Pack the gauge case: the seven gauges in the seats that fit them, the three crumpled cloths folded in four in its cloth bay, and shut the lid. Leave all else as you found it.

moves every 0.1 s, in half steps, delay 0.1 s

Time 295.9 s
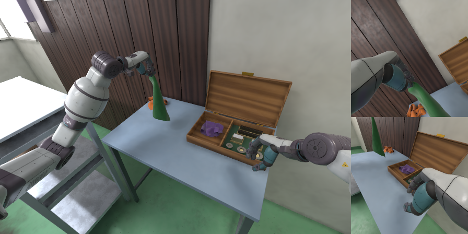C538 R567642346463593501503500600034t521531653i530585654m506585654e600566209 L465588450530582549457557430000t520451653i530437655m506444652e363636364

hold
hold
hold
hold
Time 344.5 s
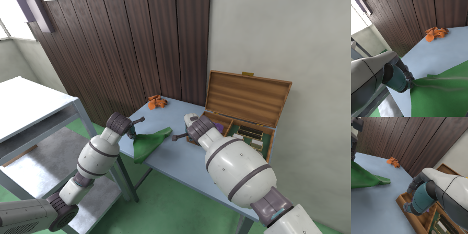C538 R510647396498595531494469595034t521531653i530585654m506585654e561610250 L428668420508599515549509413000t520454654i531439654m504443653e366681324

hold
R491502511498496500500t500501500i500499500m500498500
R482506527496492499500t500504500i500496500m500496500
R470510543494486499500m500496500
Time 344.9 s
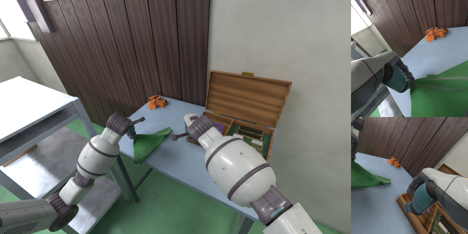C538 R509648397498595530493470595033t521531653i530585654m506584654e561610251 L429668419508599515549509413000t520454654i531439654m504443653e366681324

R465512553494484499500t500504500i500496500m500496500
R460512560492482499500t500504500i500496500m500496500
R460512560492482499500i500496500m500496500e468482573
R460512558492482499500t500503500i500496500m500495500e466482573
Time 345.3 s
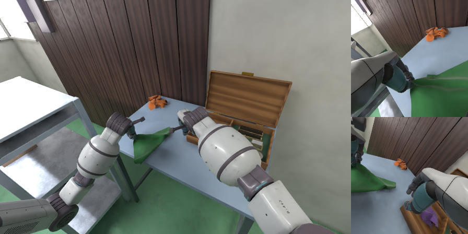C538 R501650408495597524481476595022t522536653i530579654m506579654e556608263 L429668420508599515549509413000t520454654i531439654m504443653e366681324

R460512558494482497500t500504500i500496500m500495500e462486572
R460518558492482497500i500496500m500495500
R462518558492482499500t500504500i500496500m500495500
R461526554492484499500t500504500i500496500m500495500
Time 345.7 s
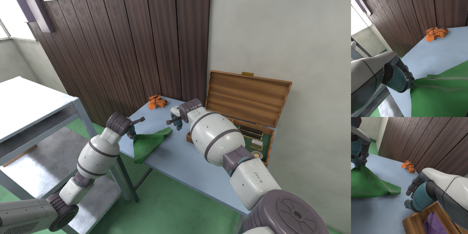C538 R493653420494598517468482593013t522540653i530574654m506573654e548605278 L429668420508599515549509413000t520454654i531439654m504443653e366681324

R461532552492488497500t500504500i500496500m500495500
R463534552489490495500t500504500i500496500m500495500
R463538552489490495500t499504500i500496500m500495500
R463540550489490495500t499504500i500495500m500497500e429498567
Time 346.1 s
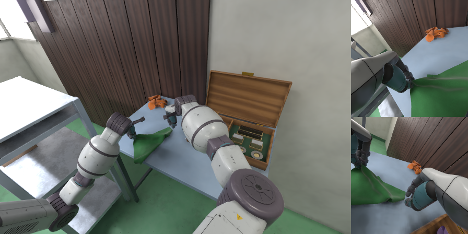C538 R484661432495600508458490590001t522546653i530569655m506566655e533606296 L429668420508599515549509413000t520454654i531439654m504443653e366681324

R462542548489490495500t500504500i500495500
R470542543491492495500t500504500
R476552534494494497500t500503499i500498499m500499499
R487548520t501513496i500491497m500495498
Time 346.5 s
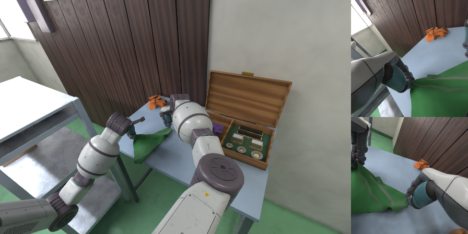C538 R478671440497600500453498588000t521549653i530565655m506564654e517608308 L428668420508599515549509413000t520454654i531439654m504443653e365681324

R493538509t503525490i499483493m500492496
R501520504502500498500t502518493i499487495m500495498
Rt502510496i500492496m500499499
Rt501502499i501497499m500501501
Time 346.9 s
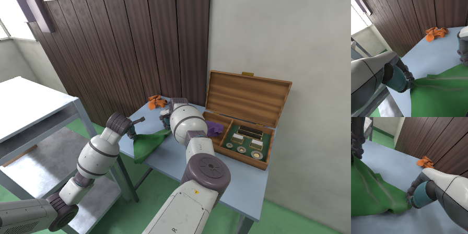C538 R477676442498600501452498588000t520552652i529564654m506561653e514610309 L429668420508599515549509413000t520454654i531439654m504443653e366681324

Rt501499500i501499500m500502501
hold
R502502500
R502508498
R500508498
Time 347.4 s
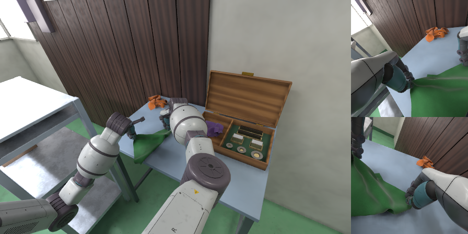C538 R477676442498600501452498588000t521550652i530565655m506563654e514610309 L429668420508599515549509413000t520454654i531439654m504443653e366681324

R500506500t501507498i500495498m500497499
Rt503520492i499487494m501492497
Rt505531486i498479490m501489495
Rt505531486i498479490m501490495
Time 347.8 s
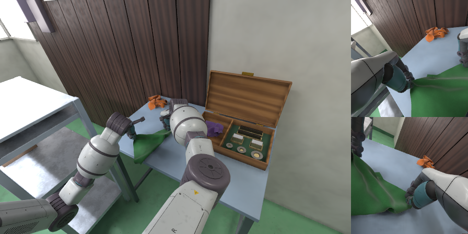C538 R477677441498600501452498588000t521551652i531563654m506561653e514611309 L429668420508599515549509413000t520454654i531439654m504443653e365681324

Rt505530486i498479490
hold
R500502500
hold
R500504500
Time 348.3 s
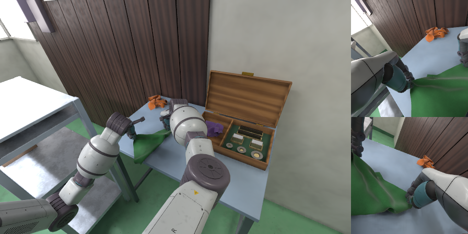C538 R477677441498600501452498588000t520554651i529564654m506560653e514611309 L429668420508599515549509413000t520454654i531439654m504443653e365681324

hold
hold
R500504500
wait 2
R497502505
R493502511
R488502516
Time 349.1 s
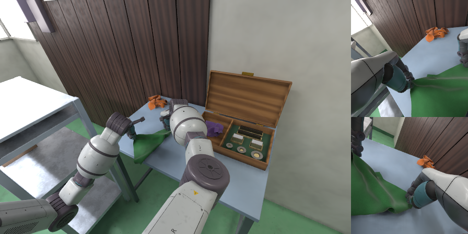C538 R477677442498600501452498588000t519554651i529563654m506560653e512611310 L429668419508599515549509413000t520454654i531439654m504443653e365681324

R486502518
R486502518
R488502518
R488502518
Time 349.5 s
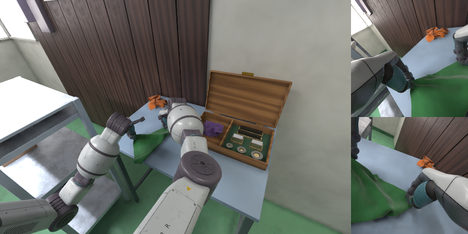C538 R474677445498600500452498588000t519554651i529563654m505560653e507610313 L428668420508599515549509413000t520454654i531439654m504443653e365681324

R488502518
R488502518
R488502518
R488502518
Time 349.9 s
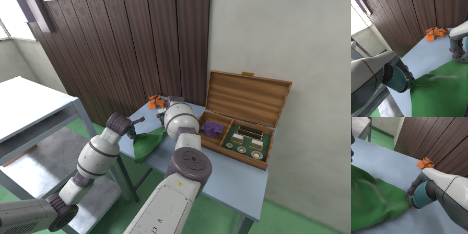C538 R472677449497600500452498588000t519554651i529563654m505560653e501609316 L428668420508599515549509413000t520454654i531439654m504443653e366681324

R488502518
R492502515
R495502509
hold
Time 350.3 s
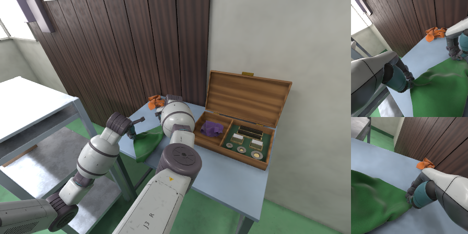C538 R470677452497600500452498588000t519554651i529563654m505560653e495608319 L428668420508599515549509413000t520454654i531439654m504443653e366681324

hold
hold
R500496500
R502490498
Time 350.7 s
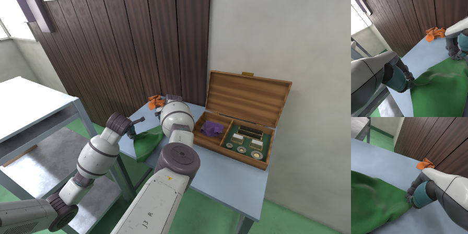C538 R470677452498600501452498588000t519554651i529563654m505560653e495608319 L429668420508599515549509413000t520454654i531439654m504443653e365681324

R503482495e522488495
R505478493
R509476489
R508482485
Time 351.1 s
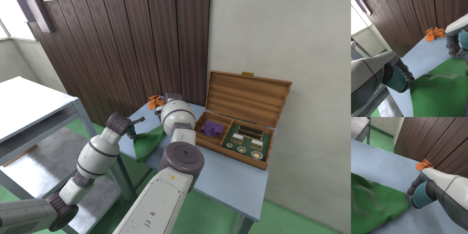C538 R470674451498600501452498588000t519554651i529564654m505560653e499606318 L429668420508599515549509413000t520454654i531439654m504443653e366681324

R508486487
R505490489t506526488i500480491m501494496
hold
R502498498t505523490i501482492m501495497
